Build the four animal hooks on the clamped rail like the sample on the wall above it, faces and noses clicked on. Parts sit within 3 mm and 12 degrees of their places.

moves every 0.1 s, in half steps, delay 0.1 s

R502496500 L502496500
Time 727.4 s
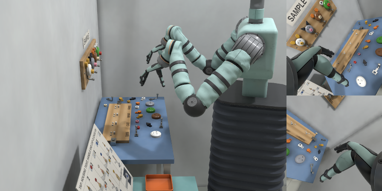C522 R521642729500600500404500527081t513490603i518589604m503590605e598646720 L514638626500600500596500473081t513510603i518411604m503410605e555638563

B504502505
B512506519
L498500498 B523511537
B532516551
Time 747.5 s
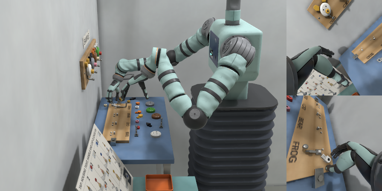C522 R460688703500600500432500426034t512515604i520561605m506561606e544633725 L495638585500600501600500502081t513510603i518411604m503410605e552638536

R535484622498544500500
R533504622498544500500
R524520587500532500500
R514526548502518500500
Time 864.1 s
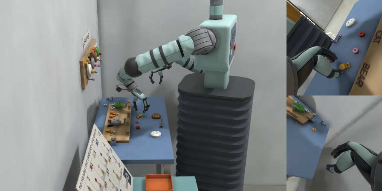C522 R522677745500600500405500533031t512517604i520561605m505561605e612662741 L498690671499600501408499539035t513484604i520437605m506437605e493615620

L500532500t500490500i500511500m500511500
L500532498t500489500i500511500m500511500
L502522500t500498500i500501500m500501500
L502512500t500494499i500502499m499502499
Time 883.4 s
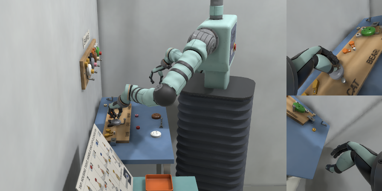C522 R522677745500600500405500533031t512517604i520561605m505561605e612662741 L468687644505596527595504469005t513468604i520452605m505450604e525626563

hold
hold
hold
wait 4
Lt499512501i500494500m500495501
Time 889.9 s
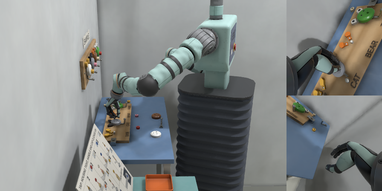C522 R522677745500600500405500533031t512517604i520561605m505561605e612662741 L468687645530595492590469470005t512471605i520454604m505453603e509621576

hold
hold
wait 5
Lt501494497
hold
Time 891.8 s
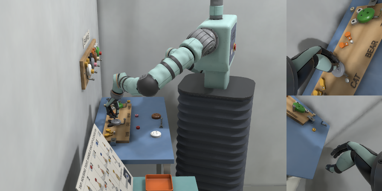C522 R522677745500600500405500533031t512517604i520561605m505561605e612662741 L468687645530595492590469470000t513464603i520452605m505451604e509621576

Li500490500
Lt500506500m500495500
Lm500496501
hold
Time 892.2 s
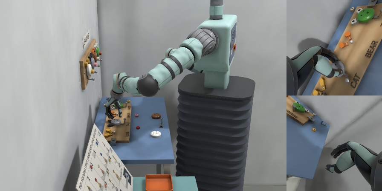C522 R522677745500600500405500533031t512517604i520561605m505561605e612662741 L468687645530595492590469470032t513483604i520438605m505439605e509621576

Lm500499500
Lm500501500
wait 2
Lt500499500i500501500m500502500
L502494500500498500500t500495499i500503499m500503499
Lt501489498i499505499m500505498
L502496502500502500500t501485497i499507499m500507498
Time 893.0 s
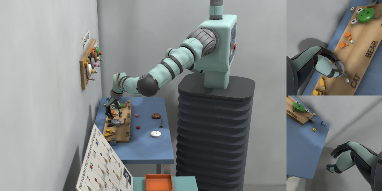C522 R522677745500600500405500533031t512517604i520561605m505561605e612662741 L468687645530595492590469470031t513483604i520439605m505438605e509621576

Lt501488497i499506499
L502496500t499505501i500498500m500498501
L502488500t499510503i501497501m500497502
L502480502
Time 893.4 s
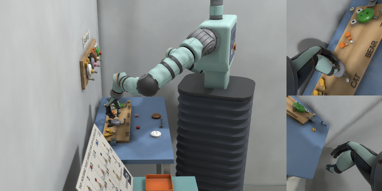C522 R522677745500600500405500533031t512517604i520561605m505561605e612662741 L468687645530595492590469470014t513471602i519445604m505444604e509621576

L502472500t500504501
L502468500
L502472502
L502482500
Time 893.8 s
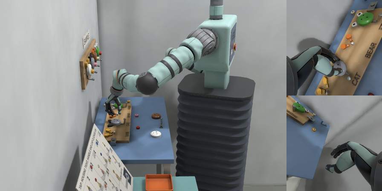C522 R522677745500600500405500533031t512517604i520561605m505561605e612662741 L468682645530595492590469470025t513480605i520442605m506441605e508618575

L502490500
hold
hold
hold
L510504490504500511500t500505500i500495500m500495500
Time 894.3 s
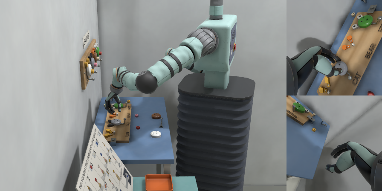C522 R522677745500600500405500533031t512517604i520561605m505561605e612662741 L468680645530595492590469470026t513480604i520442605m506441605e508617575

L520510478511498522500t500506500i500494500
L523512473515498525500
L522512475513500524500
L515506485507500515500
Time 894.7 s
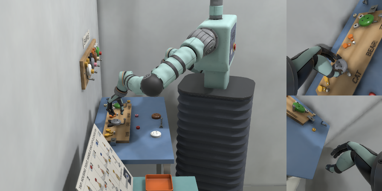C522 R522677745500600500405500533031t512517604i520561605m505561605e612662741 L470682641517599498594483469035t512485605i520436605m506437606e514619568

hold
hold
hold
L502508502t500496500i500503500m500503500
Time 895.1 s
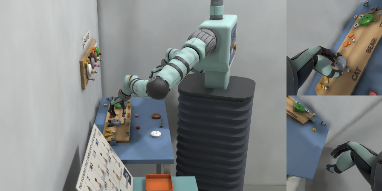C522 R522677745500600500405500533031t512517604i520561605m505561605e612662741 L472683639511599502594490468037t512485604i520436605m506436606e518619565

L502516502t500491500i500508500m500509500
L504516499t500488500i500512500m500513500
L502510500m500508500
L502504500t501495499i499502500m500502499
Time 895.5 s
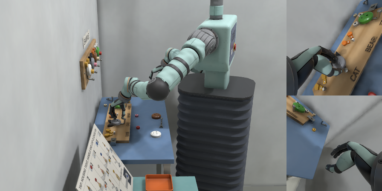C522 R522677745500600500405500533031t512517604i520561605m505561605e612662741 L472686639511599502594490468022t512478605i520443605m506444606e519621565

L502500502t500499500i500502500m500503500
Li500501500m500502500
Lt500495499i500504499m500504499
Lt501488496i499507498m499506497
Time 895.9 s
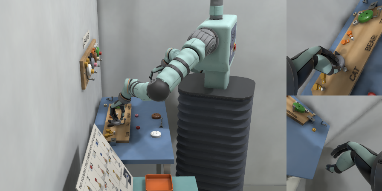C522 R522677745500600500405500533031t512517604i520561605m505561605e612662741 L472687639511599502594490469013t513474604i520448605m506449606e519622566

Lt501486495i499508498m499507497
Lt499501501
hold
hold
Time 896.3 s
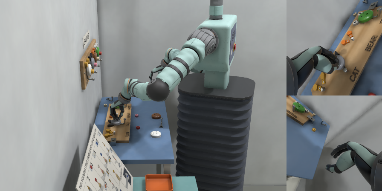C522 R522677745500600500405500533031t512517604i520561605m505561605e612662741 L472687640511599502594490468000t513465602i520453604m505456603e519622566

Lt499503501
hold
hold
hold
hold
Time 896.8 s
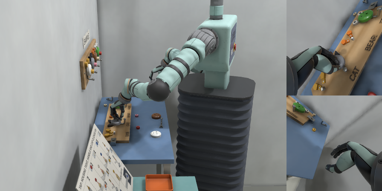C522 R522677745500600500405500533031t512517604i520561605m505561605e612662741 L472687639511599502594490469001t512470604i519456603m505457602e519622566

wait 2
Lt500497501
hold
Lt500498500
hold
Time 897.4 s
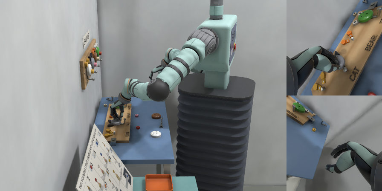C522 R522677745500600500405500533031t512517604i520561605m505561605e612662741 L472687639511599502594490469000t512468605i519456603m505457602e519622566

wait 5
Lt502493498
hold
hold
hold
hold
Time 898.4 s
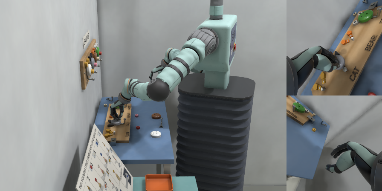C522 R522677745500600500405500533031t512517604i520561605m505561605e612662741 L472687639511599502594490469000t513464604i519455604m505456602e519622566

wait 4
Lt500511501i501492502m501491503
Lt500516501i501486502m501485503
Lt500519501i501484501m501483502
Li501483501
Li500487501
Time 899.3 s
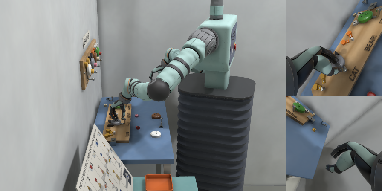C522 R522677745500600500405500533031t512517604i520561605m505561605e612662741 L472687639511599502594490468025t513480605i520443605m506441605e519622566

Li500497500
hold
Li500502500
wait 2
Lt500496500i500505500m500504500
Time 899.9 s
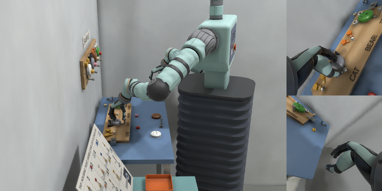C522 R522677745500600500405500533031t512517604i520561605m505561605e612662741 L472687639511599502594490469034t513484605i520437605m506438605e519622566

L502496500500498500500t500495500i500502500m500502500
Lt500498500i500502500m500502500
L502496502500502500500t500497500i500502500m500502500
Lt500492498i499505499m499505499
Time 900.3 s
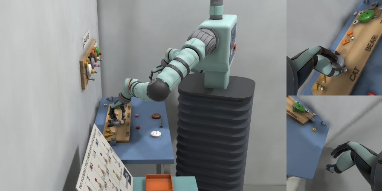C522 R522677745500600500405500533031t512517604i520561605m505561605e612662741 L472687639511599502595490469028t513480605i520440605m506440605e519622566

L502494500t499500500i500501500m500501500
L502486500t500502500
L502478500
L502472500
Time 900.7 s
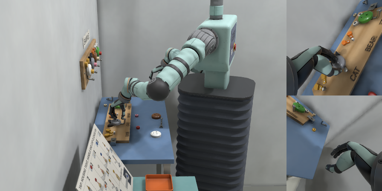C522 R522677745500600500405500533031t512517604i520561605m505561605e612662741 L472686639511599502594490468024t513479604i520442605m506442605e519621565

L502470500
L502474502
L502480502
hold
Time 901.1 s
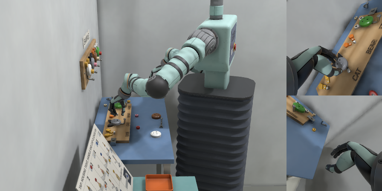C522 R522677745500600500405500533031t512517604i520561605m505561605e612662741 L472681639511599502594490468026t513480604i520441605m506442605e518618564

L502494500
hold
hold
L511496514500510502500t500503500i500497500m500497500
L523498532501524504500t500504500i500496500m500496500e491500508
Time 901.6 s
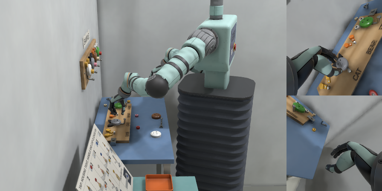C522 R522677745500600500405500533031t512517604i520561605m505561605e612662741 L472680640511599501594490467026t513480604i520441605m506442605e517618564

L540498555499542506500
L554498575499558506500
L560498586502568508500
L565504589504570507500
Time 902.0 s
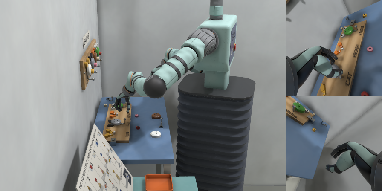C522 R522677745500600500405500533031t512517604i520561605m505561605e612662741 L479680651507600498581494442033t513483604i520438605m506438605e515619568

L562516585505568505500
L554530577505562505500
L537538550503540504500
L518536521502518502500
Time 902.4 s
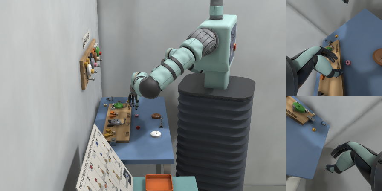C522 R522677745500600500405500533031t512517604i520561605m505561605e612662741 L491684669501600499543499410033t513484604i520437605m506438605e510624577

L507520505
hold
hold
hold
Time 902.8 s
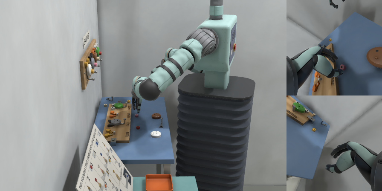C522 R522677745500600500405500533031t512517604i520561605m505561605e612662741 L494690672500600500535500406033t513484604i520437605m506438605e510627579

L500516500t500497500i500503500m500503500
L498532500t500491500i500508500m500508500
L500530500t500488500i500512500m500512500
L502522500t500497500i500501500m500501500
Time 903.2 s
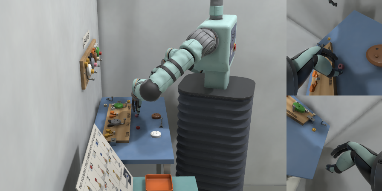C522 R522677745500600500405500533031t512517604i520561605m505561605e612662741 L493694672500600500535500406027t513481604i520441605m506441605e511628580

L502512500t501492498i499503499m499503499
L502502500t500501500i500502500m500502500
Lt500496499i500505499m500505499
L502498500t501491497i499507498m500506498
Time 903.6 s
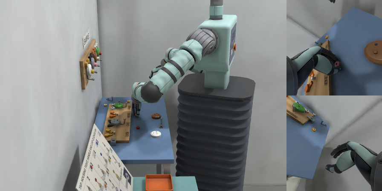C522 R522677745500600500405500533031t512517604i520561605m505561605e612662741 L493697672500600500535500406015t513473604i520446605m505446605e512630581

Lt501486495i499507498m499506497
hold
Lt499501501m500505498
Lt499501502
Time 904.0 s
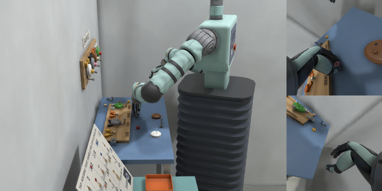C522 R522677745500600500405500533031t512517604i520561605m505561605e612662741 L493697672500600500535500406012t513472603i520448605m505449604e512630581

Lt499499501
Lt500496501m500503499
Lt501493499
Lt501490497i499502499m500501499
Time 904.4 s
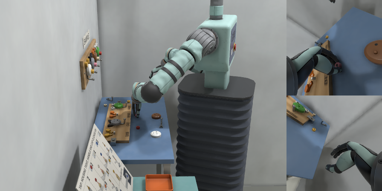C522 R522677745500600500405500533031t512517604i520561605m505561605e612662741 L493697672500600500535500406013t512477606i520451604m505451604e512630581

hold
hold
hold
hold
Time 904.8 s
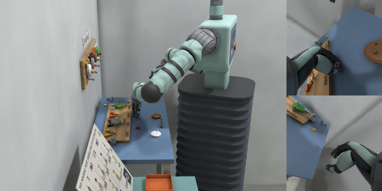C522 R522677745500600500405500533031t512517604i520561605m505561605e612662741 L493697672500600500535500406013t512475605i520449605m505450604e512630581

L502478500
L499454496
L486430480
L471420459
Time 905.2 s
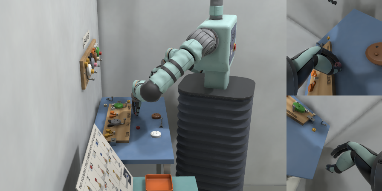C522 R522677745500600500405500533031t512517604i520561605m505561605e612662741 L492691671500600500535500406013t512475605i520449605m505450604e510625578

L449440431
L430470406
L424492399
L428500406
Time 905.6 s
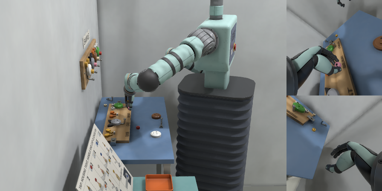C522 R522677745500600500405500533031t512517604i520561605m505561605e612662741 L482681657500600500535500406013t512475605i520449605m505450604e509612569

L447506431
L469510459
L486506480
hold
